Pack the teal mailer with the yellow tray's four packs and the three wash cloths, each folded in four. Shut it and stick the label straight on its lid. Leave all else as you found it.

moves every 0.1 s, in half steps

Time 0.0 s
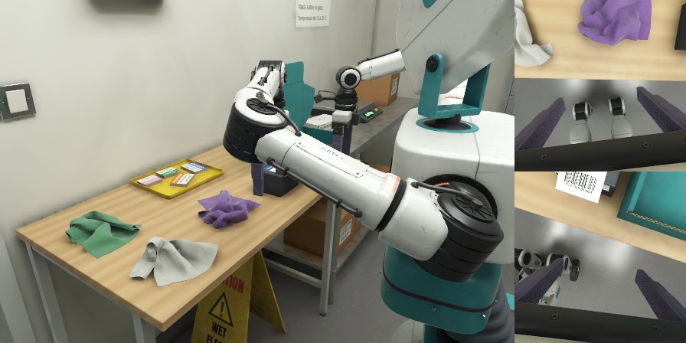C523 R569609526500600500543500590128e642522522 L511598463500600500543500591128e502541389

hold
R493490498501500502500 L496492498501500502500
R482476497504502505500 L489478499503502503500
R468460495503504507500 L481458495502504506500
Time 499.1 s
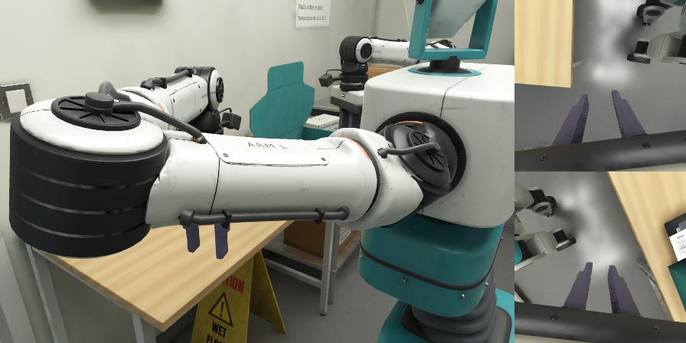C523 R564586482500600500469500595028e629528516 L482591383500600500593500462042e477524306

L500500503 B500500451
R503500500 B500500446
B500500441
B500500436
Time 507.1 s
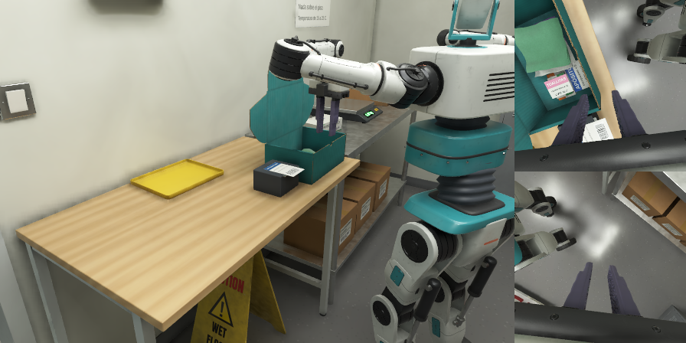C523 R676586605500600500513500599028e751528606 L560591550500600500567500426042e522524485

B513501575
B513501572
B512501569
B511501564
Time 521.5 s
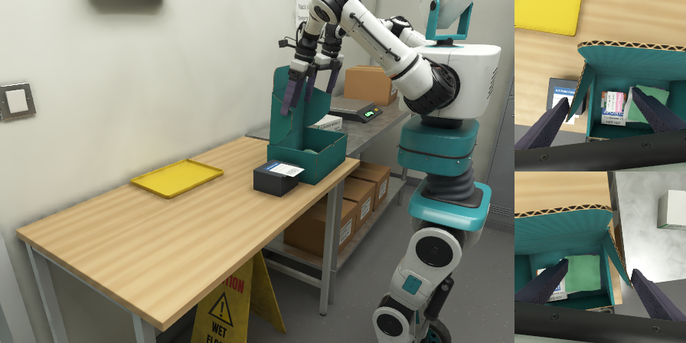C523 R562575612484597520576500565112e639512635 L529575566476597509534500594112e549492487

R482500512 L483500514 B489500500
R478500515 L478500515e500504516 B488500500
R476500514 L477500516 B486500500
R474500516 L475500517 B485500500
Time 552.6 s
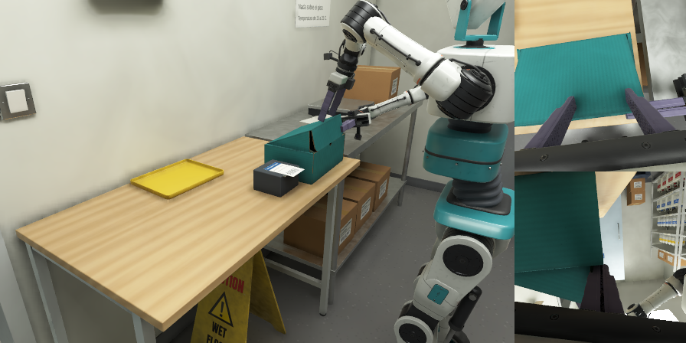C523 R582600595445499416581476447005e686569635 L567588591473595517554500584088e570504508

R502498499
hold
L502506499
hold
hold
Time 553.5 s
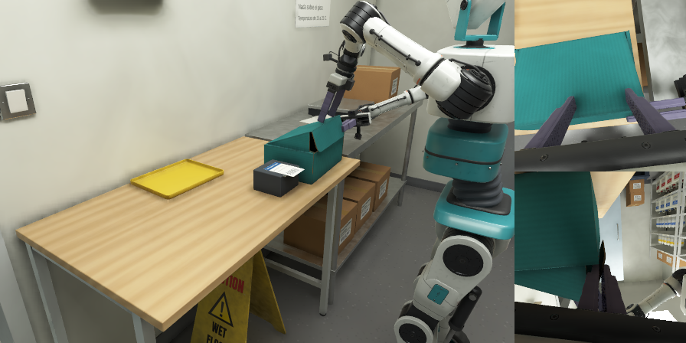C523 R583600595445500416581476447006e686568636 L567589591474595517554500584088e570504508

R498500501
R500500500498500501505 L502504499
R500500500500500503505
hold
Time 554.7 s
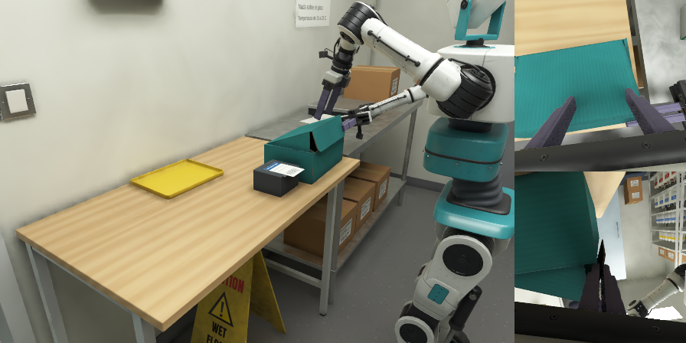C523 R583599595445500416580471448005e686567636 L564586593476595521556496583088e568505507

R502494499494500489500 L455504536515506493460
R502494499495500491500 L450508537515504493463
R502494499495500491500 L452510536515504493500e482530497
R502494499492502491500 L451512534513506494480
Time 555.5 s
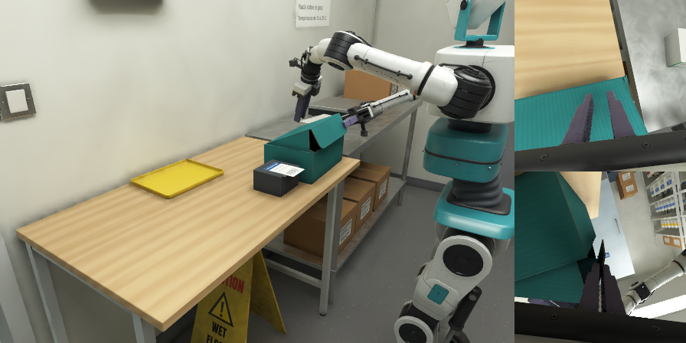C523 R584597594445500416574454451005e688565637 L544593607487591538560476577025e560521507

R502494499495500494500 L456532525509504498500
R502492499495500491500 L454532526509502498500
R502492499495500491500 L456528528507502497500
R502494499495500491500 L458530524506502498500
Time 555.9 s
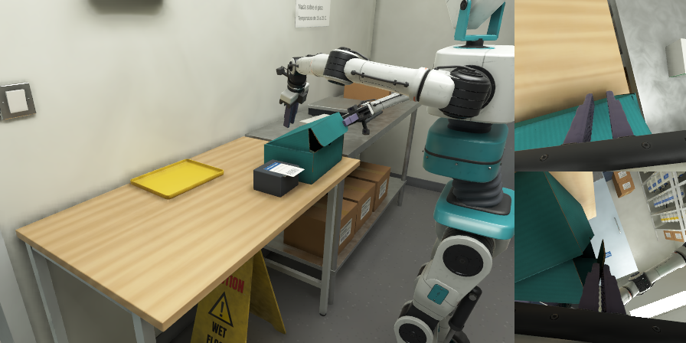C523 R584595594445500416571448453005e688564637 L534600613491589544561470573023e561532512

R502492499494500489500 L473540514504502499500
R502490499492500486500 L491548505504500499497e501524504
R502492499493500488500 L502540499e494514492
R502496499494500492500 L508528494e491506492
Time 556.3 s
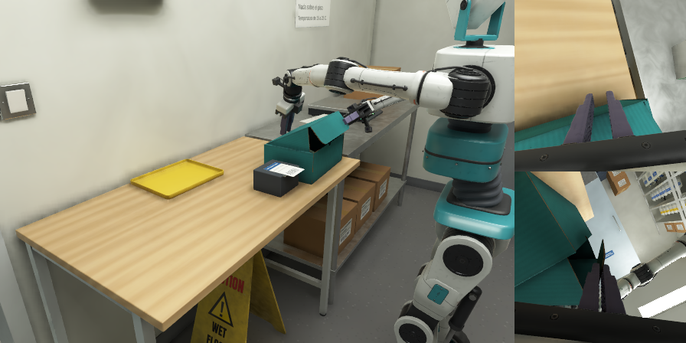C523 R584593594445500416566438457005e689562638 L531610615492588546561467572023e562539514

R502498499 L508514494
hold
L500500500
hold
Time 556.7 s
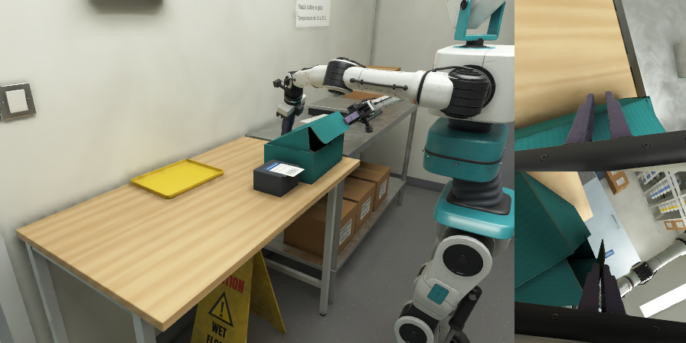C523 R584593593445500416565437458005e689562638 L532611614492588546561468572020e561539513

hold
hold
R500500500499500496504
R500502500497502493507
R501502502497504490500
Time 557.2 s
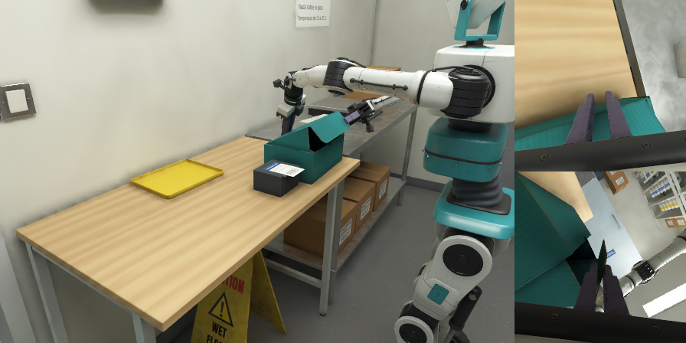C523 R585593593445500417562434458012e689562638 L532611614492588546561468572020e561539513

R500502503496504485505
R500502503495502484500
R498502501493502485500
R498502501496504488500
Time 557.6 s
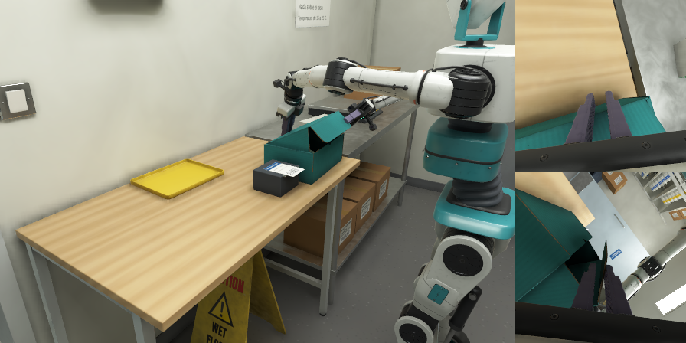C523 R585594594443503418554426460015e690561638 L532611614492588546561468572020e561539513

R498502501497502490500
hold
R498502501500500500503
hold
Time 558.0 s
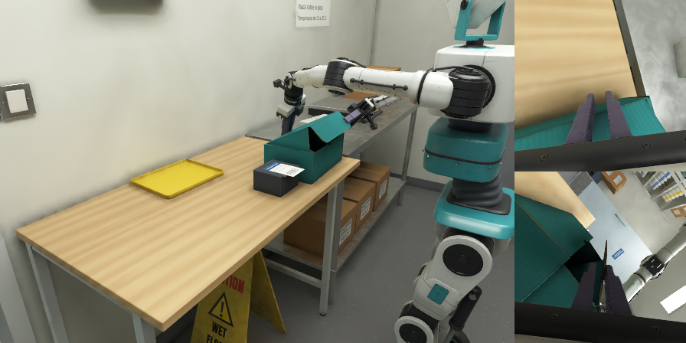C523 R584594594443504418551424461016e691560638 L532611614492588546561468572020e561539513

hold
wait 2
R500500500
hold
hold
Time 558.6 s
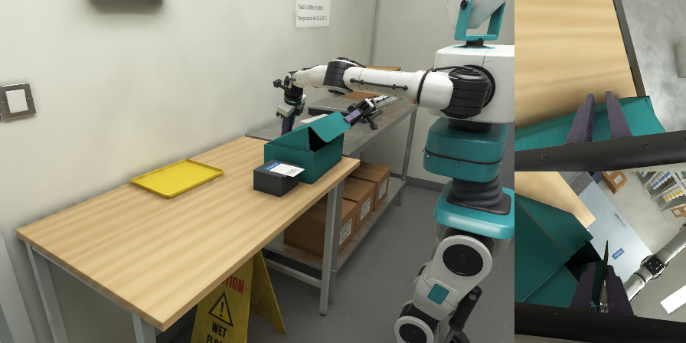C523 R584594594443504418551424460019e691560638 L532611614492588546561468572020e561539513

R501500502503504497500
R501500502508508494503
R501500502511512491500
R500500503514514489505
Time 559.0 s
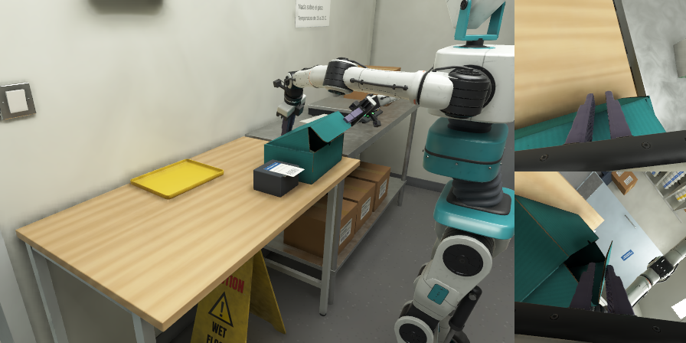C523 R585594594439510422546424454019e695557638 L532611614492588546561468572020e561539513

R500502503516516487500
R500502503516516487500e532464502
R503502503516516487503
R503502503516516487506
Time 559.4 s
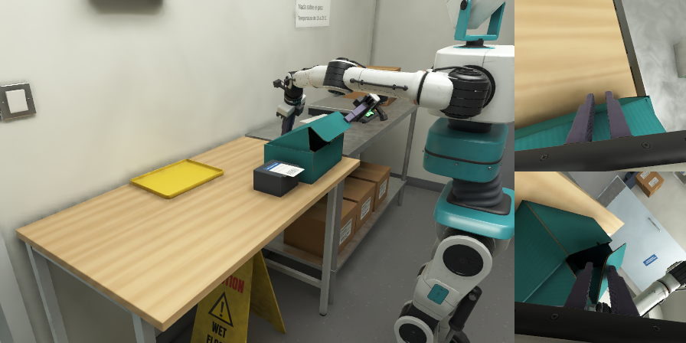C523 R585594595430527434530427439030e702550639 L532611614492588546561468572020e561539513

R503502503516516487500
R501502504516516487503
R502502506516516487500
R502502506517516489504
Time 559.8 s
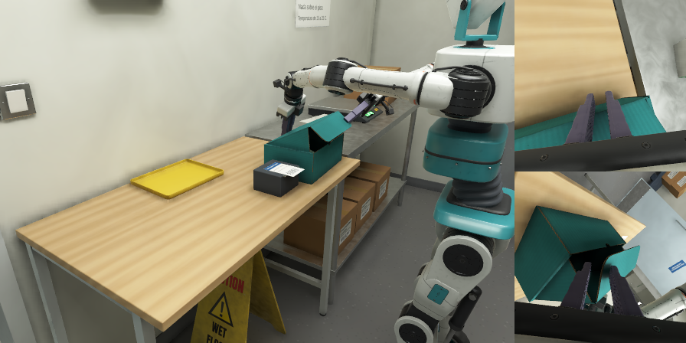C523 R585595596426542447514433427037e706544638 L532611614492588546561468572020e561539513

R502502506517514489500
R501500504517514489504
R501502504518516488500
R502502506517516489506e481430495
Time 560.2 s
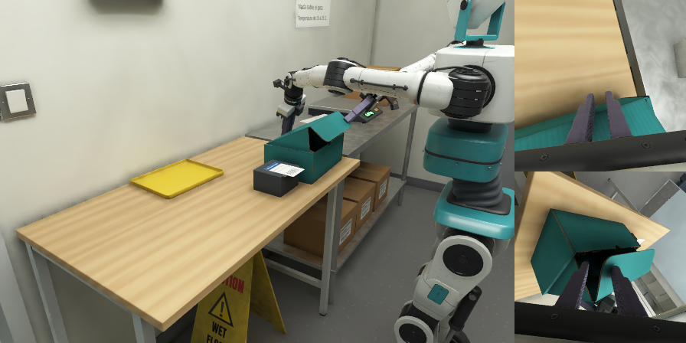C523 R586595597425554462500443418047e706533638 L532611614492588546561468572020e561539513

R502500509514514492500e478434492
R502502509513510494500e481448492
R502504509512508498509e491472495
R499508508508506504500e500504500
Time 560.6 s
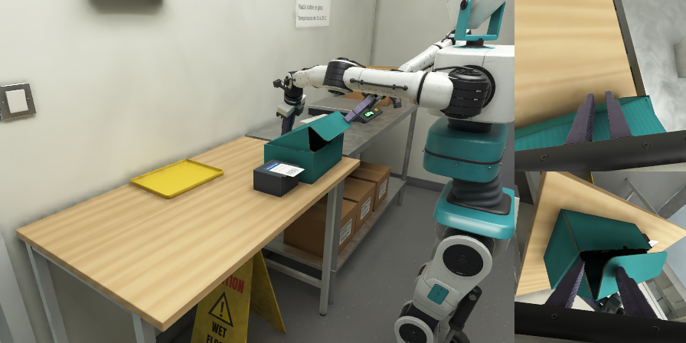C523 R586595598424558473493451413056e702523637 L532611614492588546561468572020e561539513

R496508511505502506500e508524504
R499506508504500505500e507518502
hold
hold
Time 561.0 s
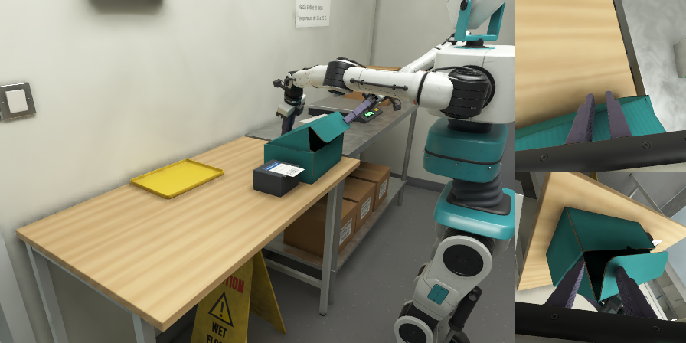C523 R586596599422557474494452412056e704526637 L532611614492588546561468572020e561539513

R497502500503500503500
R494502502506500508500
R494504505510500515500
R492504506512500521500
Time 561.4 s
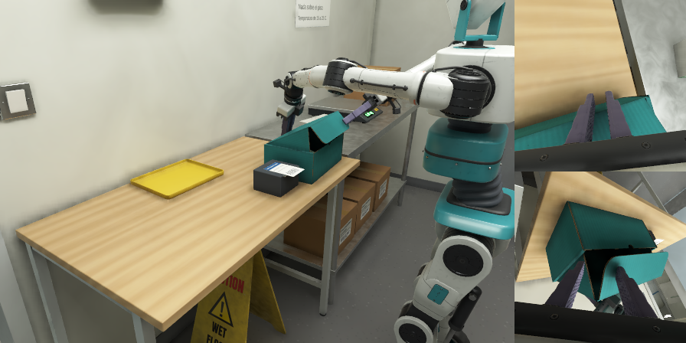C523 R585596599418553476498456410056e706533638 L532611614492588546561468572020e561539513

R491504508513502520500
R491504508513502520500
R492504506512500518500
R494504505508500514500
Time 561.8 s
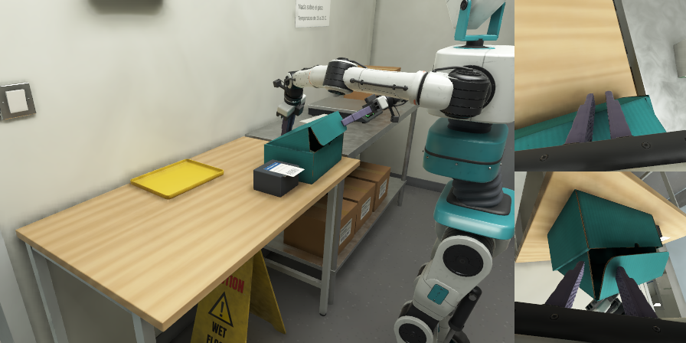C523 R583597601411541481503465406056e711546637 L532611614492588546561468572020e561539513

R494502505507500512500
R495502504509500511500
R495502504509500511500
R494502502509500511500
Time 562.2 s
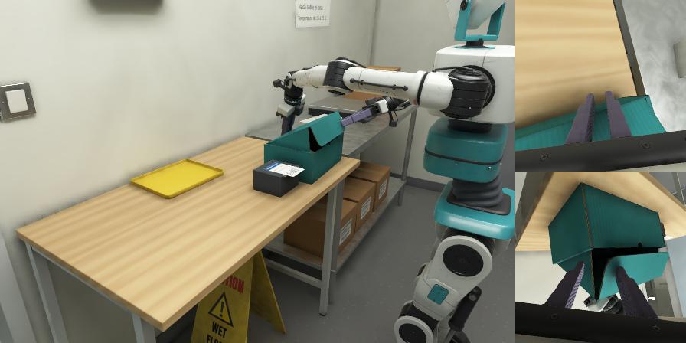C523 R582597601408534483507471404056e714555635 L532611614492588546561468572020e561539513

R495504504506500511500
R493504503507500512500
R491502505510500515500
R491502505512502518500
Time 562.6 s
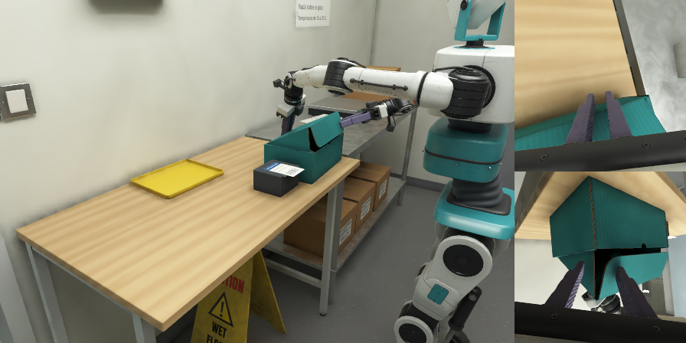C523 R581598602405526485510478403056e717566631 L532611614492588546561468572020e561539513

R489502506513502520500
R491504508513502520500
R489502506513500523500
R489502506512500521500
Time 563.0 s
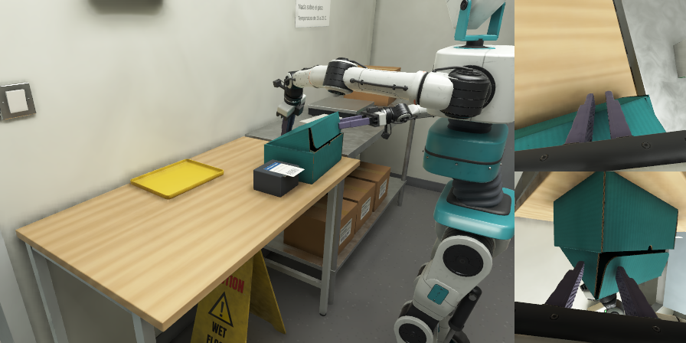C523 R579598603402511487512490401057e720581622 L532611614492588546561468572020e561539513

R492502506510502515500
R494502505508502509500
hold
hold
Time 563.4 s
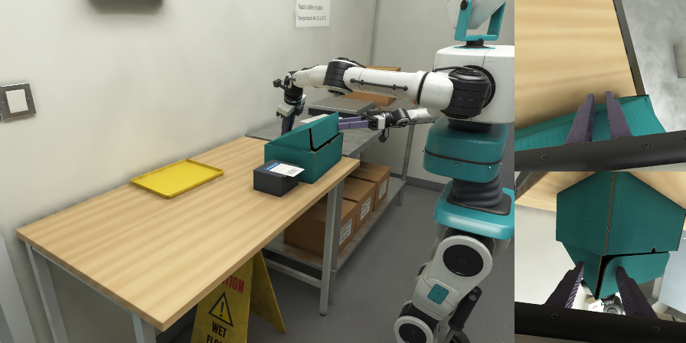C523 R579598604401506488512495401057e720586618 L532611614492588546561467572020e561539513

R497504500501502502500
R499506498503500503500
R499510498504500505500
R499514498504500505500
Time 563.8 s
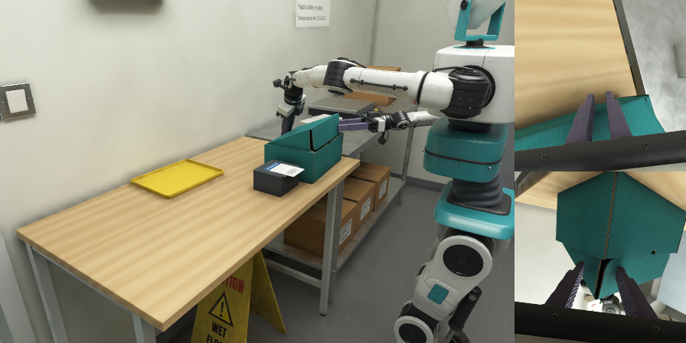C523 R579600604401503488512497401056e721588617 L532611614492588546561468572020e561539513

R500516497504500505500
R500516497503500503500
R500512497
R499508498501502502500
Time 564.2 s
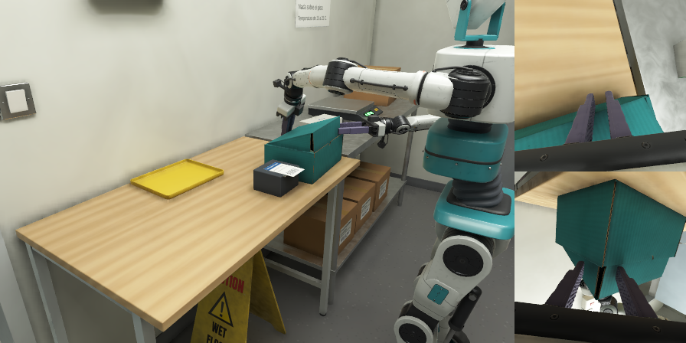C523 R580602604401501488512499401056e721590614 L532611614492588546561468572020e561539513

R499504498
hold
hold
R497500500499500498500 L501488502500500500503
L500474500498500501512
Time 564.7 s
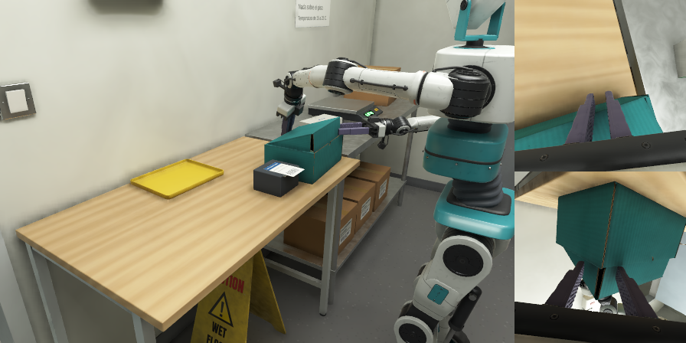C523 R580603604401501488512499401056e721591614 L532611614492588546561468572020e561539513

R499500498497500497500 L505458493497500503500
R499500496 L512454483494498502525
R499498496499500498500 L520456471491496505500
R500500497499500498500e499490508 L527462463489496506535
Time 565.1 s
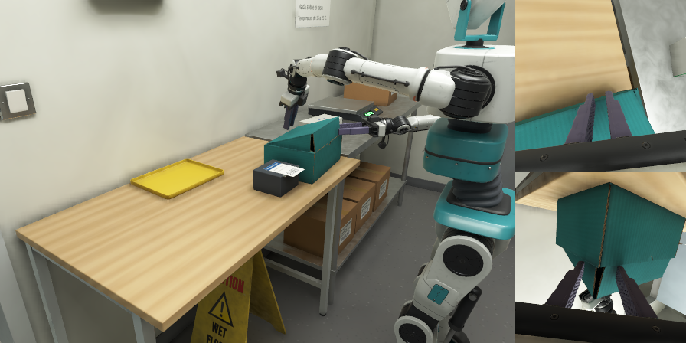C523 R580603603401503488511498401056e721591614 L534601611489590542561472575028e560531510

Re499490508 L533470458487496506500
L535478454488496504514
L535480454488496504500e502450478
L535478454488496504510
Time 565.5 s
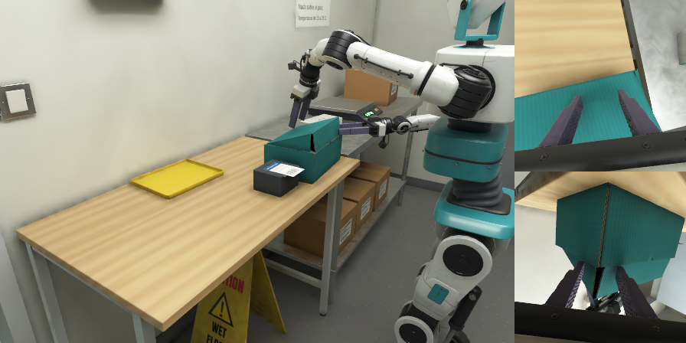C523 R580603603401503488512497401056e721589615 L541596602484592535559480578064e559519504

L538480454488496504500
L536480453488496504509
L536480456488496504500
L536482456488496504505e515460490
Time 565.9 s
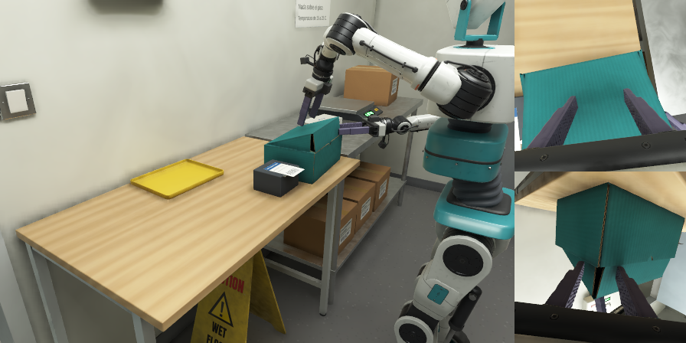C523 R580603603401503488512497401056e721589615 L550590591479594526557491582083e560510500

L536490456488496504500
L535500457488496504500
L528510465
L520514477496498501500
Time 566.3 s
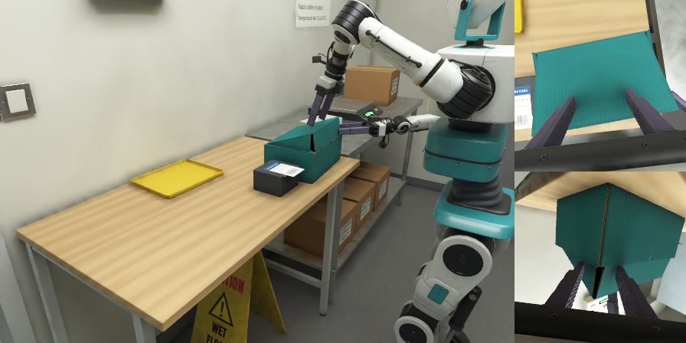C523 R580603603401503488512497401056e721589615 L556589582475595519555498583088e563504498

L508510488
hold
L502502499
hold
R501498502
R511494504499500498500 L502504499498498501500
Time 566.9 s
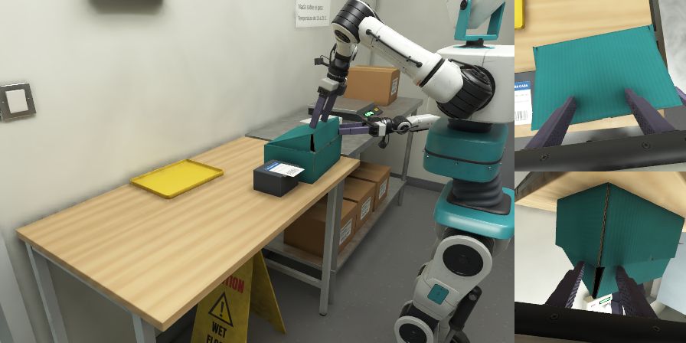C523 R580603603401503488512497401056e721589615 L558591580474595518554499584088e563503498

R520490509499502496490 L502508499498494501500
R524482524497506487500 L502512499
R526476536495510478485 L502516499499498498500
R519476533496514473500e519486498 L503518497
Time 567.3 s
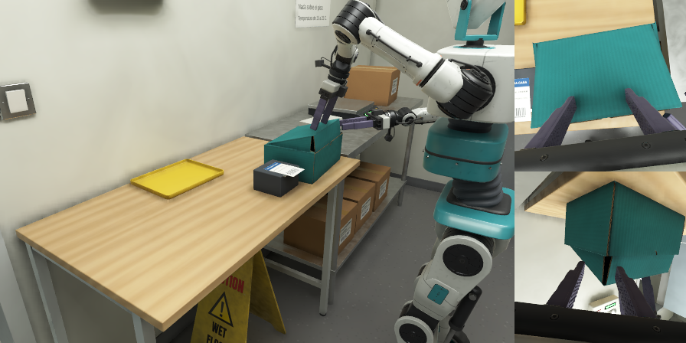C523 R585599608401513492507494400044e727583617 L559593580474595516552500586088e563504499

R513480528496514473493e503504495 L502518499
R508482527496514473500e491506502 L502516499
R507486525495514471495 L502514499
R506486523495514471500 L502514499
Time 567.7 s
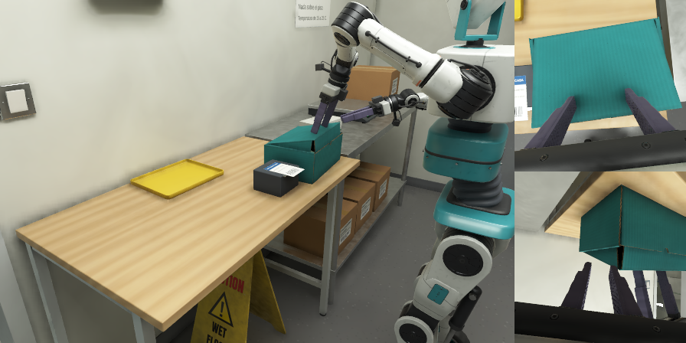C523 R588595614406534502495490401032e725583617 L559596579474595516552500586088e563505500

R506486523495514471495 L502514499
R502488524495516471500 L502512499
R496492527496516473494 L502514499
R488494527496514473500 L502514499e505500506
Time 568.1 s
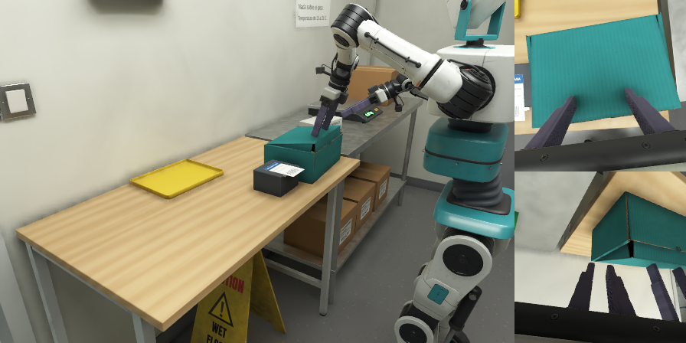C523 R588592619416553510481489402021e714583624 L560599579474595516552500586088e563506500

R484496528495514471494 L502514499
R484496528495514471500 L500512500
R484494528495514471496 L500514500
R483496527496514470500 L500514500
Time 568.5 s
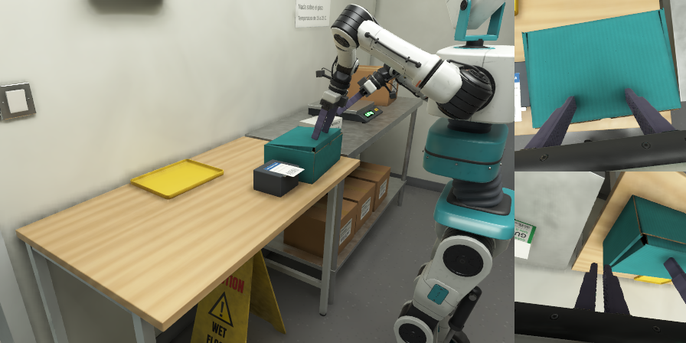C523 R585591624429568515470489405011e694581629 L560601579474595516552500586088e563507501

R483498524495514471500 L500512500
R482500519495514471500 L500512500
R481504515496514473497 L500512500
R482504512496514473500e426462500 L500512500
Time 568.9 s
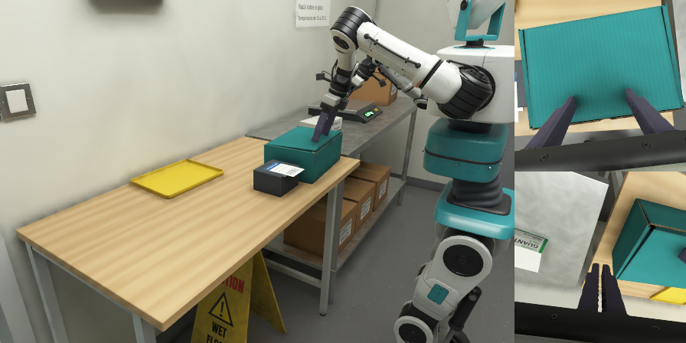C523 R581591630450585518457494410006e675576631 L560604579474595516552500586088e563508502

R482504512496514473500e436452503 L500510500
R486502511497512477500e451456503 L500508500
R491502508497508484500e467470501 L500508500
R495500504
